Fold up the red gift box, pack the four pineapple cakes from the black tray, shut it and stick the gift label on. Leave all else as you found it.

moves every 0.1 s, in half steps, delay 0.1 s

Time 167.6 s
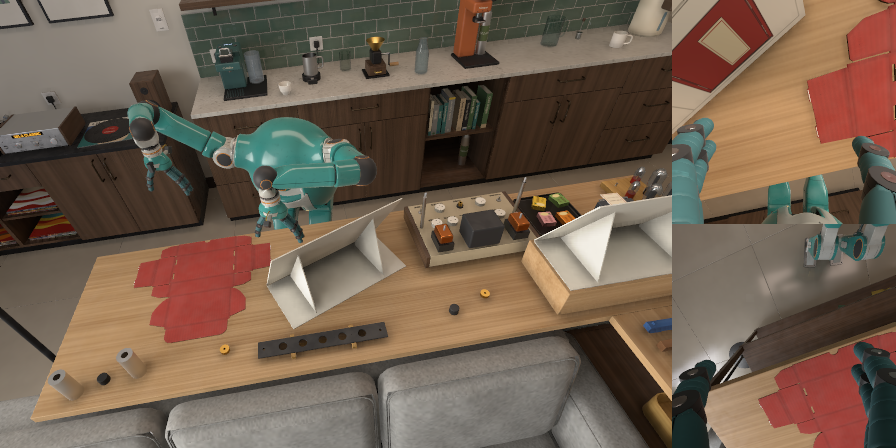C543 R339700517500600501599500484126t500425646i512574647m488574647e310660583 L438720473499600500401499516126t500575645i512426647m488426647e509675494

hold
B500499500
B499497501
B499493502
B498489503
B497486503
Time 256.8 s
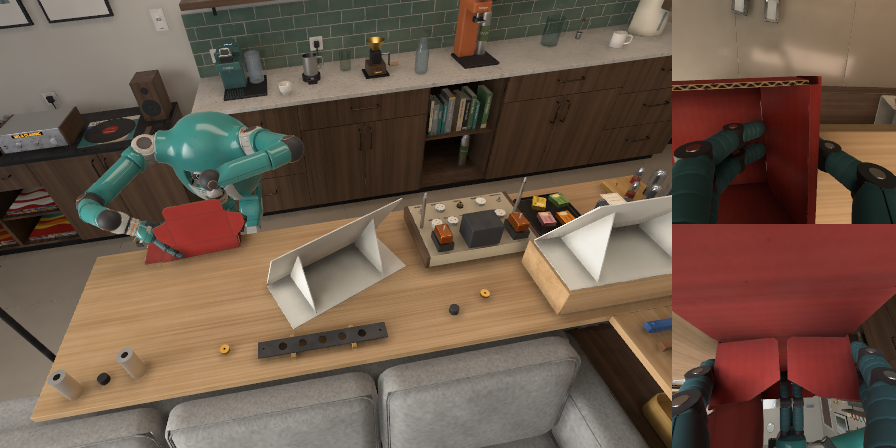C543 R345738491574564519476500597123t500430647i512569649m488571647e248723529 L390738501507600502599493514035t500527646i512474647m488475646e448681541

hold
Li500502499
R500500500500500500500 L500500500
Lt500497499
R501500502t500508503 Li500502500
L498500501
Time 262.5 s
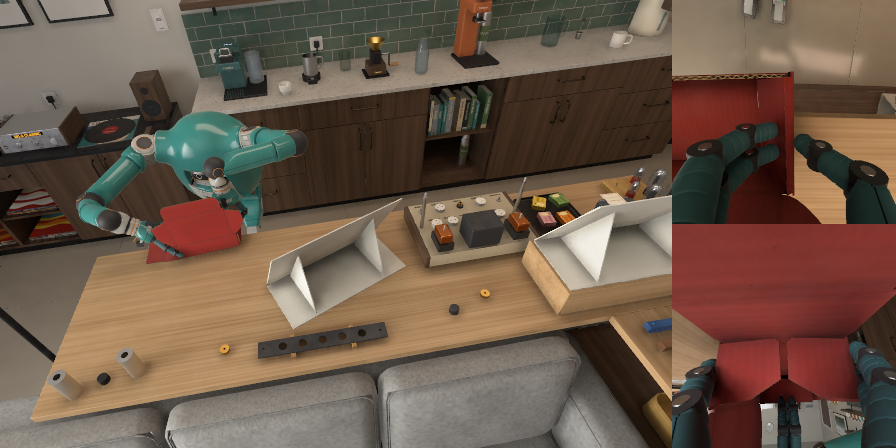C543 R345738491574564519475500597123t500430647i512569649m488571648e248723529 L393724500500600500599500514013t500518644i512486644m488489644e452677545

L500492500i500499501m500496501
Lt500500501i500497502m500495502
Lt500501501i500497502m500495502
Lt500498501i500500502m500501502
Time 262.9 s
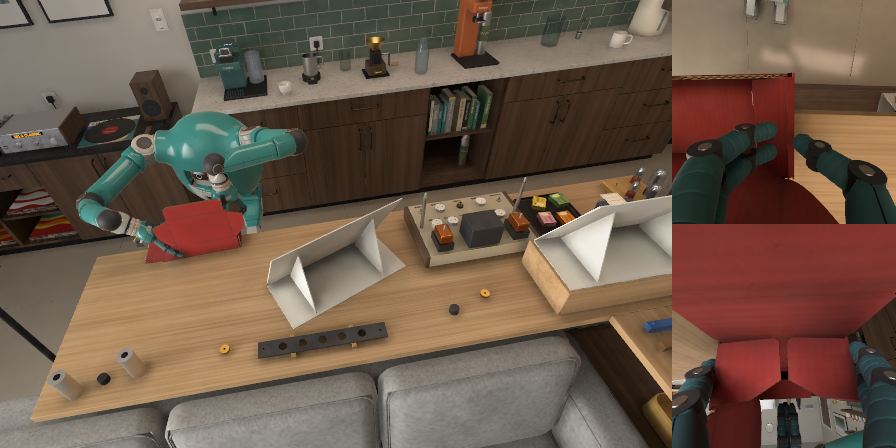C543 R345738491574564519475500597122t500430647i512569649m488570648e248723529 L393723500500600500599500514016t500518645i512484646m488485646e452677545

Rt500507502m500494501 L506500498500502500500t500496501i500503501m500503501
L509500497500504500500i500504500m500505500
Rm500495501 L508502497t500495500i500505500m500506500
Lt500494500i500505500m500506500
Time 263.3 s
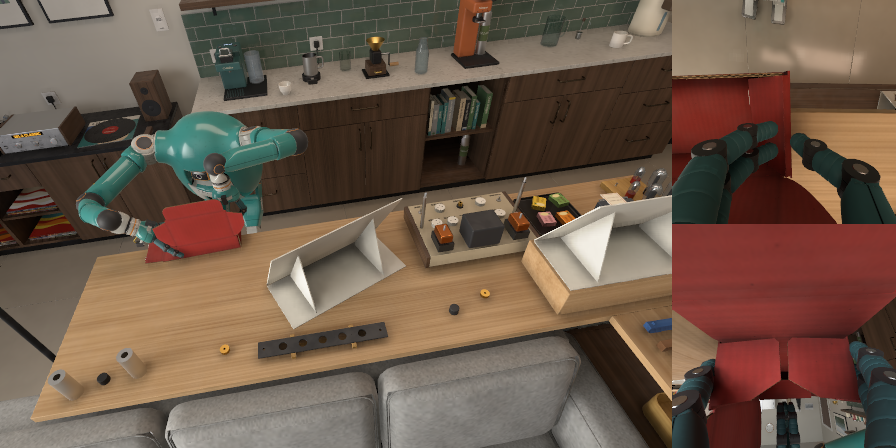C543 R345738491574564519475500597122t500430647i512569649m488569647e248723529 L394723500500600500599500512010t500514646i512487647m488488647e452677546

Ri500493502m500496502 L500504500t500494500i500505500m500505500
L498508501t500495500i500505500m500506500
Rm500496502 L500512500t500495500i500505500
Rt500506503 L500512500t500497499i500502499m500503499
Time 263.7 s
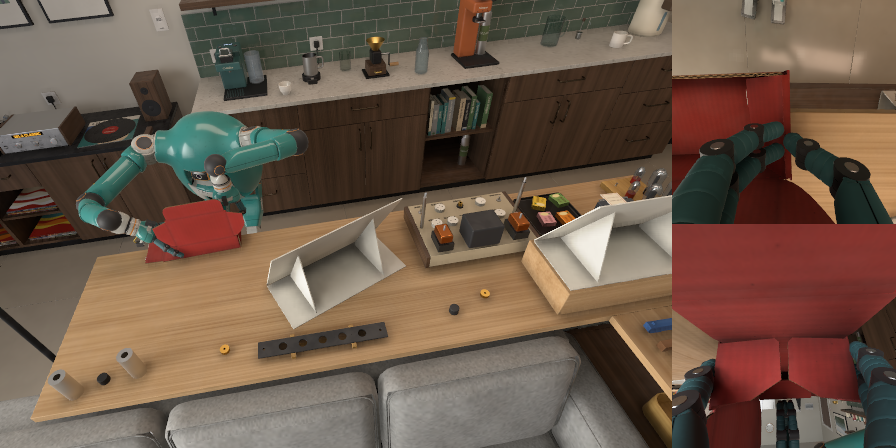C543 R345738491574564519475500597122t500430647i512569649m488570648e248723529 L394725500500600500599500512000t500507646i512493647m488495647e452678546

Rm500496502 L500514500t500489495i500508496m500508496
Rt500506502 L500514500t500485492i500511495m500512494
L501518502t500489495i500508497m500508496
Rm500496501 L501524502t500494498i500504499m500505498
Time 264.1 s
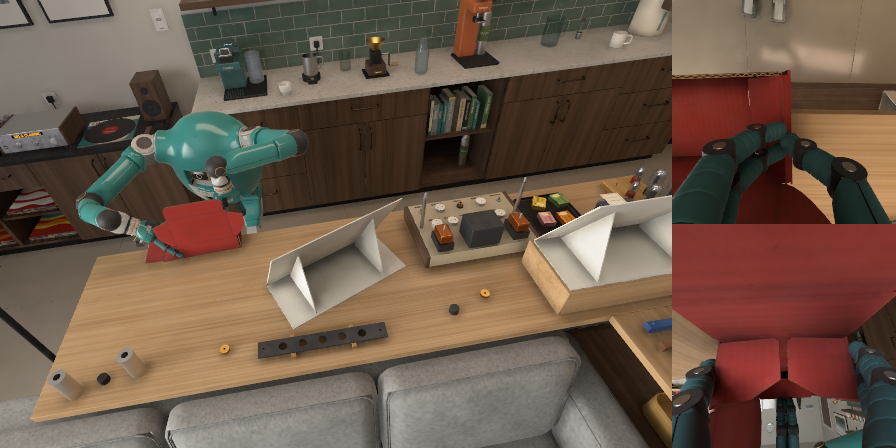C543 R345738492574564519476500597123t500429647i512569649m488571648e248723529 L394726500500600499599500512000t500505645i512494646m488496647e453678546

Rt500507502 L500526500
L500528500
Ri500494501
hold
